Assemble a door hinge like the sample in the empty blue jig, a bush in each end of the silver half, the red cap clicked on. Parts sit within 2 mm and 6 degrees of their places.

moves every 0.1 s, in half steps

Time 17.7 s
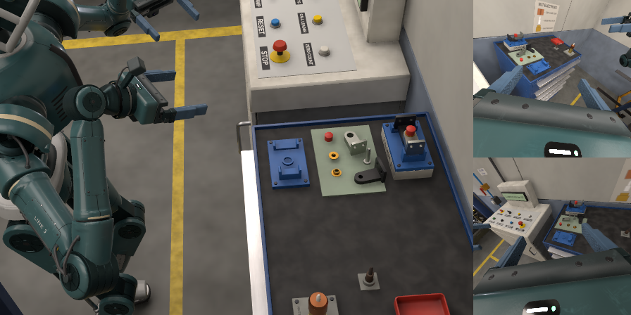C549 R464705478576540551556501417110e419737396 L452724553563530429427494432110e392769627

hold
B502498500
B506494500
B512488500
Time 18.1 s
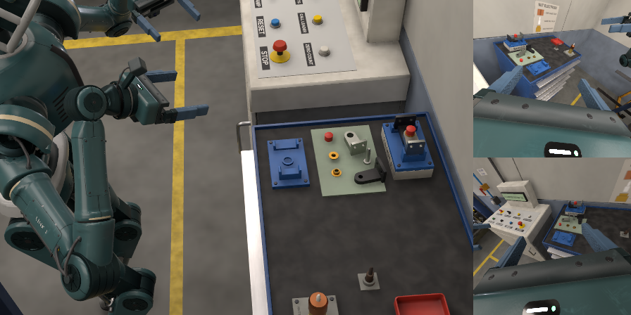C549 R465705477576540551556501417110e420737396 L453724552564530429427494432110e393769626

B518482500
B523477500
B527472500
B531468500
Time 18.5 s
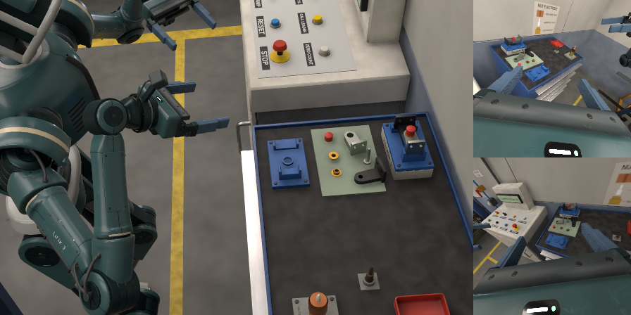C549 R476705467576540551556501417110e430737387 L464724542563530429427494432110e403769618

B534465500
B536465500
B537464500
B536464500
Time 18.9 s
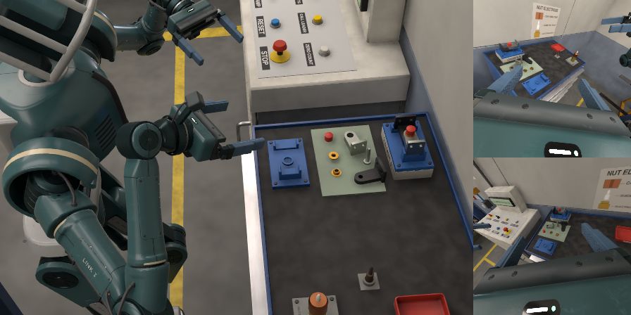C549 R492705452576540551556501417110e446737373 L480724528563530429427494432110e419769604

B534465500
B531469500
B528472500
B524476500
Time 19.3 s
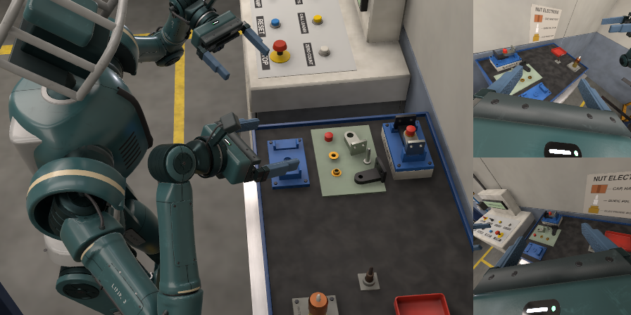C549 R506705440576540551556501417110e460737360 L494724515563530429427494432110e433769591

B519481500
B513487500
B507493500
hold
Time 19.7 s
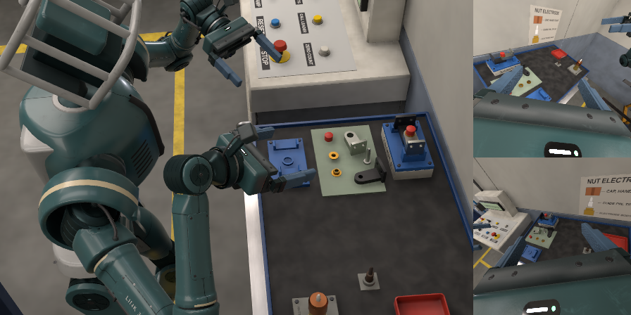C549 R511706435576540552556501417110e467737354 L499724510563531429427494432110e440769585

hold
hold
hold
hold
L510504498500500500460
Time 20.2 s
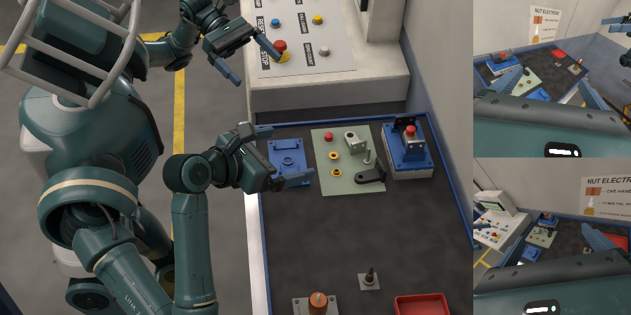C549 R511705435576540551556501417110e466737354 L499724511563530429427494432110e440769585

L524512496501500502460
L547522493504502505460
L565532489509502507500
L573538488515504509500
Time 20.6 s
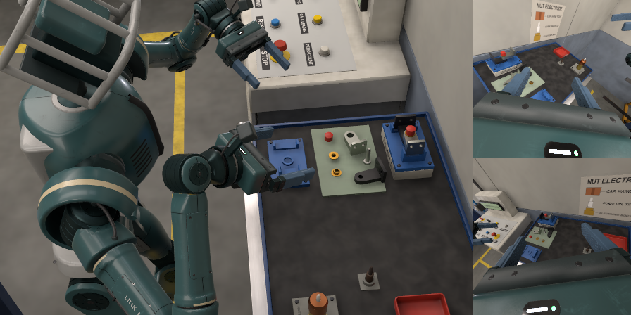C549 R511705435576540551556501417110e466737354 L508728509562535429426494433078e444768583

L575542487519504514500
L573542488522506517500
L570538490523506518500
L566538491526506519500
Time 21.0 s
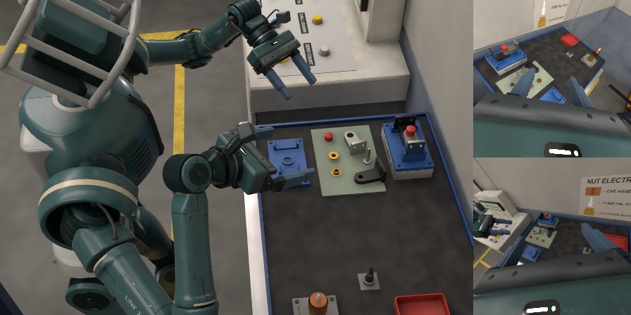C549 R511705435576540551556501417110e467737354 L524737506554552433424496435065e456763579

L564536492528506519500e563468464
L562536493527506517500
L561534491525506518500
L562536493527506517500
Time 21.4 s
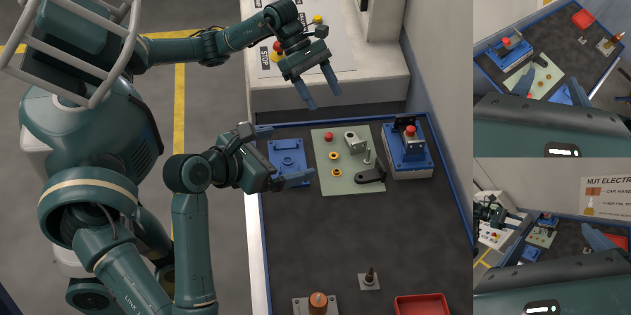C549 R511705435576540551556501417110e466737354 L537745504542571443421497438065e469755571

L564536492526506515500
L569542492524504516500
L569548492522504515500
L564560492517504510500
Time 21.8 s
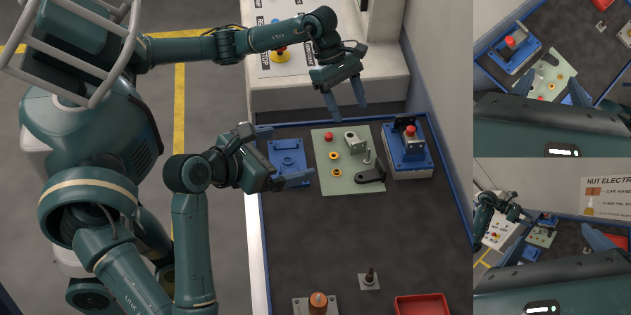C549 R511705435576540551556501417110e466737354 L551754503530584456419499442065e479747561

L557568491513502505500
L539566494508500503500
L523554497
L508536499
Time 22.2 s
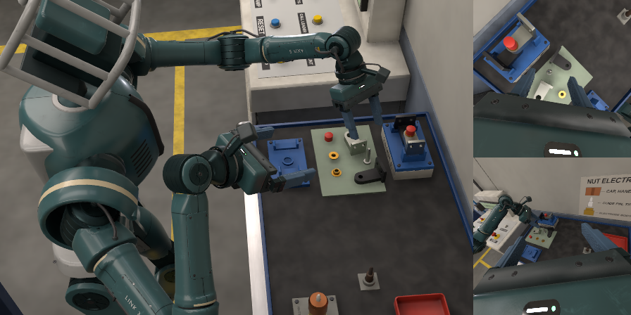C549 R511705435576540551556501417110e466737354 L560767501527588461418500443065e482746554

L502520499
hold
hold
hold
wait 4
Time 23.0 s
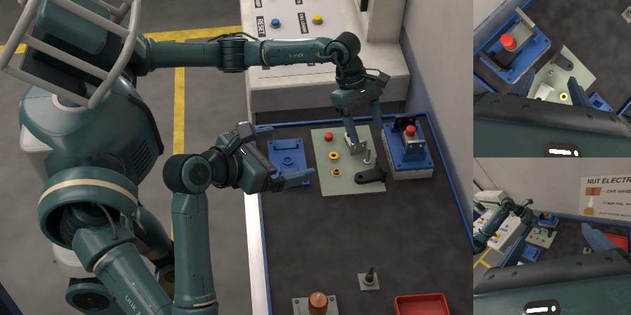C549 R511705435576540551556501417110e466737354 L560770501527588461418500442065e482747554

L503506497501500502463
L504514494503500503500
L506526489506500504500
L507534486509500505500
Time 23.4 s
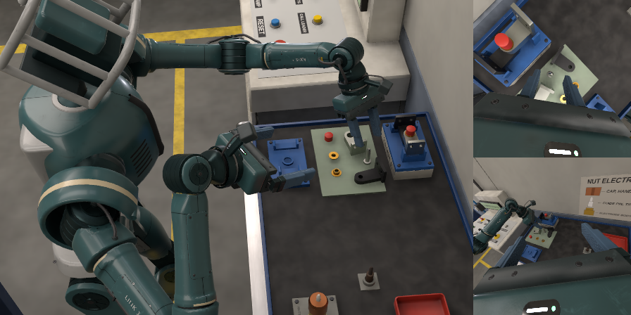C549 R511705435576540551556501417110e466737354 L561774500525590464418500442041e483747552

L508540488508500503500
L506540493505500502500
L502542499
L499538498
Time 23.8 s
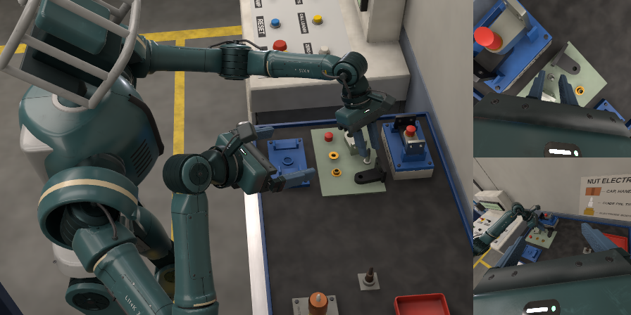C549 R511705435576540551556501417110e466737354 L562782498524591467418500443028e483749549

L500530500e493520494
L502518499
L500508500
hold
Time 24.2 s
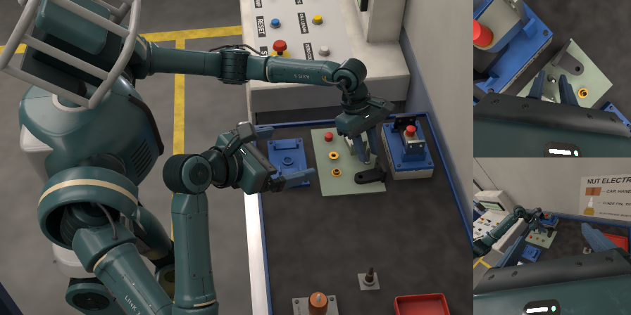C549 R511705435576540551556501417110e466737354 L562786498524591467418500443028e482751548

hold
L500500500500500500472
hold
hold
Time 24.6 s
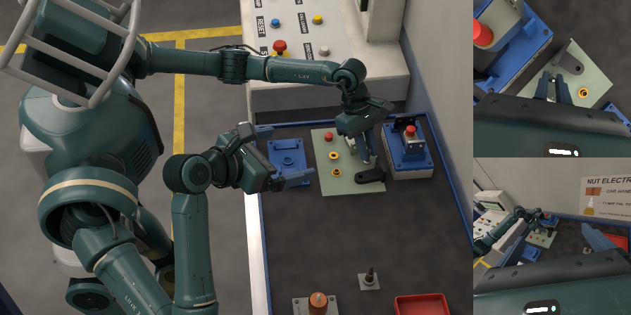C549 R511705435576540551556501417110e466737354 L562786498524591467418500443010e482751548

hold
hold
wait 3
L500488500
L497474499
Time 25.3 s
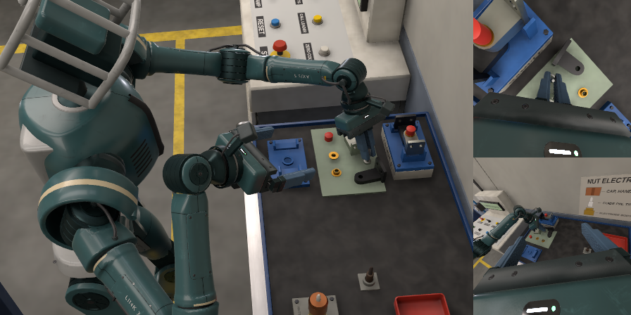C549 R511705435576540551556501417110e466737354 L562785498524591467418500443009e482751548

L489462500
L475460502500496500500
L455470502500488500500
L437486501500480500500
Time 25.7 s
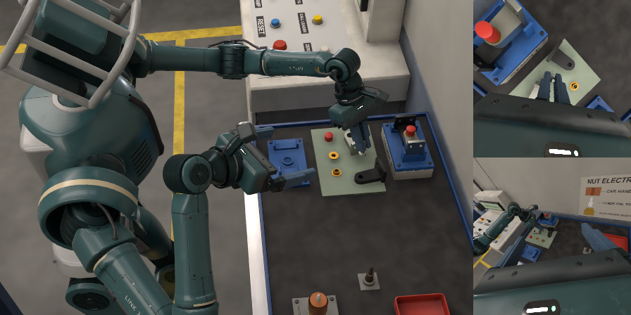C549 R511705435576540551556501417110e466737354 L557778499526591468421501439009e481751553

L431496501498474501500
L434500504499470503500
L439502505501466502500
L442502503501466502500
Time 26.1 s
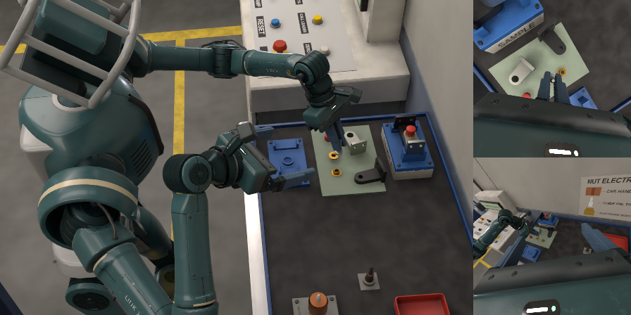C549 R511705435576540552556501417110e466737354 L543777499532591474436501424009e475757561

L442502503500466500500e479526511
L445502504500466500500
L442502503501466502500
L438500503501468502500e487506514
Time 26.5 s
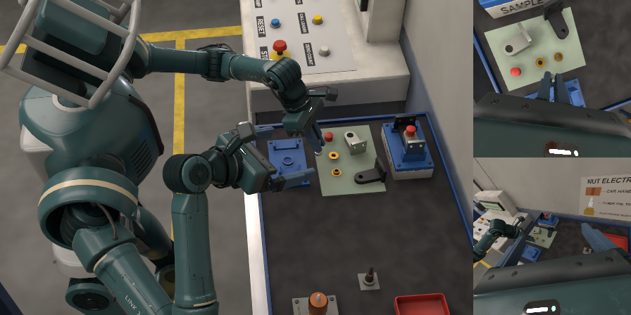C549 R511705435576540551556501417110e467737354 L531777500538591482457500410009e470762563

L434502504501470502500e490492526
L434504504500476500500e490480533
L442510503501484502500e492478532
L459516500501492502500e493482525
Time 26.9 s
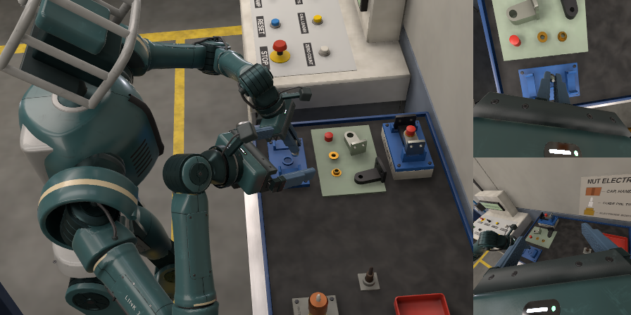C549 R511705436576540551556501417110e466737354 L517778501540591490473501404009e468759569

L476518500e494492516
L491514499
L498508501
hold
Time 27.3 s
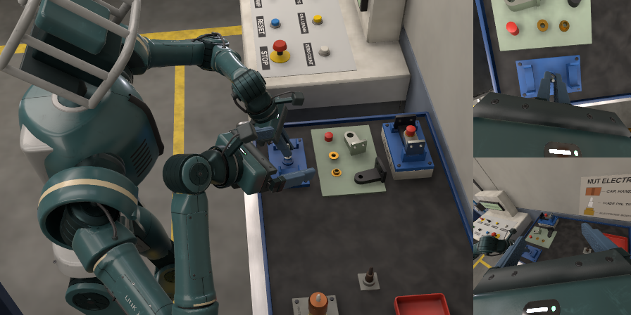C549 R511705435576540551556501417110e466737354 L514781501540591490474501403009e467759571

L500500500
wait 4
L500504500
L500508500
L500512500
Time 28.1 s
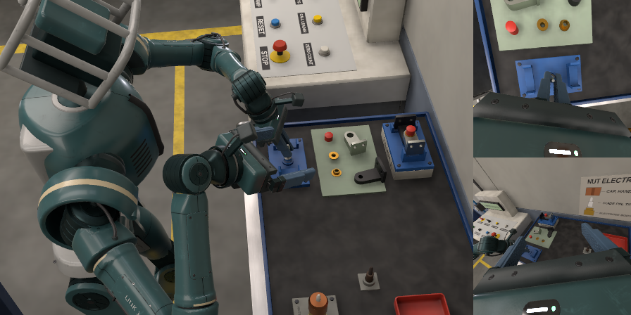C549 R511705435576540551556501417110e466737354 L514782501540591490474501403009e467759571

L500512500
L500512500
L500508500497500499500
L500504500
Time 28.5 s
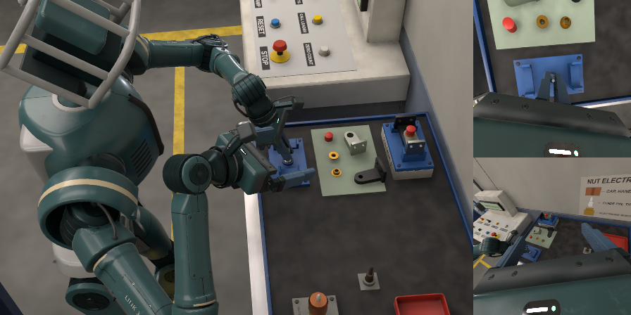C549 R511705435576540551556501417110e466737354 L514784501540591490474500403009e466760572

L500502500500500500500
hold
hold
L500502500500500500513
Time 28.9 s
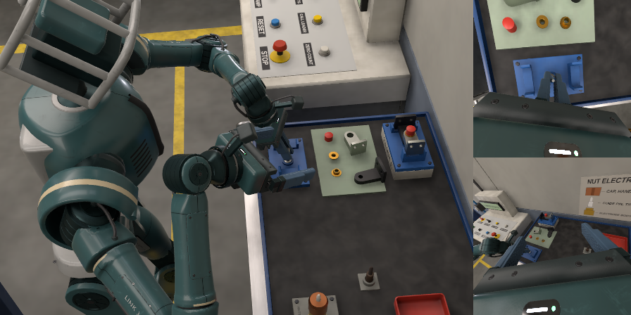C549 R511705435576540551556501417110e466737354 L514784501540591490474500403009e465760572

hold
hold
hold
hold
hold
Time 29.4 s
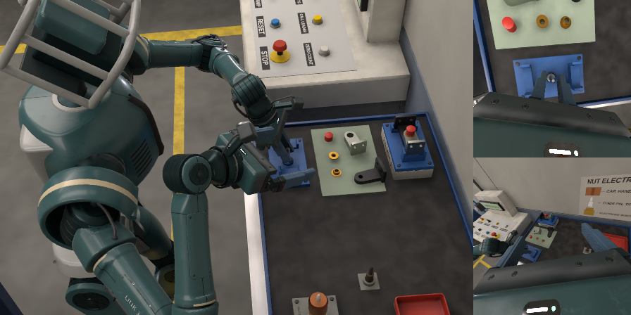C549 R511705435576540551556501417110e466737354 L514785501540591490474500403022e465760572

L500486500
L502468499
L510440498
L523422497500502500500e539444494
